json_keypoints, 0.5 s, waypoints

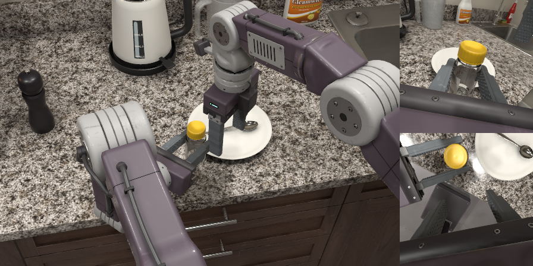R 517 37 170, -1 -1 -100, 68 -73 0, 71. L 573 85 101, 69 -68 -25, -70 -71 0, 42. Camera -134 248 946, 64 -15 -75, -21 -98 2
{"right": {"points": [518.0, 37.8, 290.1, 486.1, 70.2, 170.1, 548.3, 3.9, 170.1]}, "left": {"points": [490.1, 166.7, 130.4, 551.6, 63.3, 100.5, 594.9, 107.6, 100.6]}}

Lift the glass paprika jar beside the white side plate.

{"right": {"points": [526.2, 49.9, 270.7, 494.9, 82.8, 150.7, 557.4, 16.6, 150.8]}, "left": {"points": [455.7, 133.2, 89.0, 511.9, 28.2, 59.9, 550.1, 60.4, 60.1]}}
